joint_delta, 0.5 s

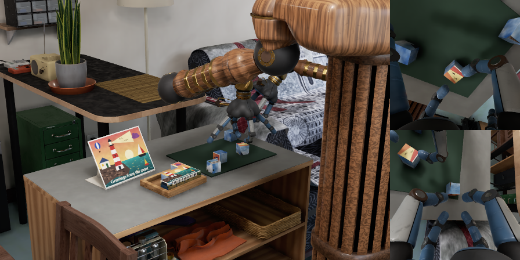R joints 47 56 -78 86 83 -68 49, 785 -122 115, 17 62 -77, 95 -32 -5, 50, tips 0 -35 179, 35 0 178, 0 35 179, -35 0 178. L joints 25 67 -93 97 67 -89 -112, 636 -10 64, 0 0 -100, 100 -9 0, 46, tips 0 33 163, 146 0 158, 0 -33 163, -146 0 157. Torso joints 425. Base. Camera -1192 1175 857, 84 -44 -33, -47 -88 0

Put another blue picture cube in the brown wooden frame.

R486506504482514491356500t500500500i499500499m500500500r501500500 L498487488486490510490488t500492500m500505500 B500500500
